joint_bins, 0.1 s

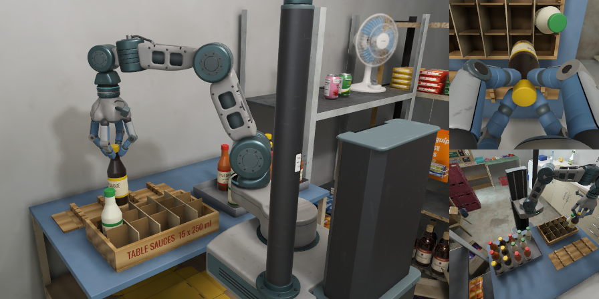R joints 7 -52 15 81 1 84 -2, 503 255 266, 0 -1 -100, 70 72 -1, 19, tips 0 -19 154, 19 0 155, 0 19 155, -19 0 155. Torso joints 589. Base. Camera -469 641 613, 73 -60 -32, -63 -78 1

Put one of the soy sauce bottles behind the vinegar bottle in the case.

122 130 132 122 128 130 132 6 128 128 128 128 128 128 128 128 128 128 128 128 128 128 128 128
